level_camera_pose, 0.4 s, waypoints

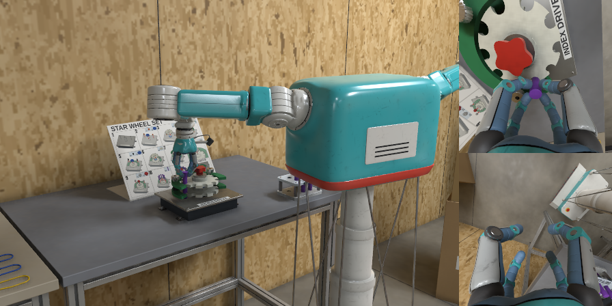R 631 492 1895, 1 100 0, -96 1 -27, 56, tips 0 -35 123, 34 0 123, 0 35 123, -34 0 123. L -155 500 1635, -1 100 1, 86 2 -51, 21, tips 0 16 122, 16 0 122, 0 -18 123, -18 0 122. Base. Camera 1494, 0 25 97, 100 0 0
R658623724501600500404501473056t500500500i500500500m500500500r500500500 L461625659499600501586502449021t500500500i500500500m500500500r500500500 B500500500

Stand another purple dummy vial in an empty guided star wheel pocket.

R658623724501600500403501474055m500499500 L461623659499600501586502449026t500504500i504500500m500497500r499500500
